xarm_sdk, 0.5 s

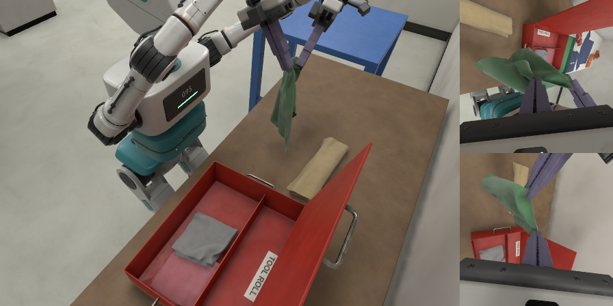R 442 71 443, 58 -4 -81, 81 -1 58, 2. L 444 168 396, -6 -72 -70, 32 -67 67, 3. Base. Camera 711 -583 904, -36 54 -76, 82 57 1
right.set_servo_cartesian([442.0, 70.9, 443.4, 144.3, 1.7, 88.0])
right.set_gripper_position(13)
left.set_servo_cartesian([443.7, 167.8, 395.8, 136.2, 15.4, 10.8])
left.set_gripper_position(18)
base.move(0.0, 0.0, 0.0)

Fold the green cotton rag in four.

right.set_servo_cartesian([441.9, 67.7, 446.9, 144.2, 1.5, 87.8])
right.set_gripper_position(0)
left.set_servo_cartesian([444.7, 171.6, 390.9, 137.6, 15.4, 11.5])
left.set_gripper_position(0)
base.move(0.0, -0.1, 0.0)
